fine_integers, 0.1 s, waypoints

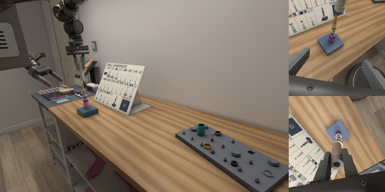R 586 -15 278, -1 -1 -100, -54 84 -1, 23. L 542 131 210, 13 -72 -68, -98 -18 0, 110. Camera -221 -543 390, 93 21 -31, 20 -98 -5
58558,-1458,27838,8814,-30012,161,2264,54212,13073,21006,19065,-15912,8410,11000

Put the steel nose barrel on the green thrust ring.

58980,-705,27207,8820,-30071,147,0,54238,12976,21127,19194,-15868,8398,11000
